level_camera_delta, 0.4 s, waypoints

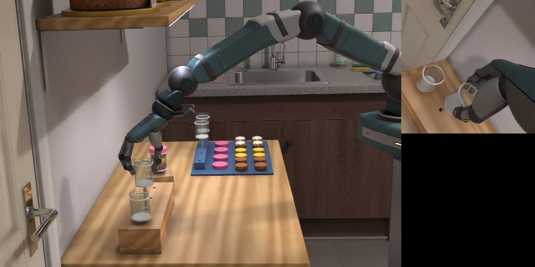R -158 466 1405, 0 100 0, -96 0 -27, 40, tips 15 20 125, 21 75 125, 4 76 125. Base. Camera 643, -1 26 96, 100 3 0

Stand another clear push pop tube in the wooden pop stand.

R500504498500500500485t500508499i500494499m500498500 B500500500
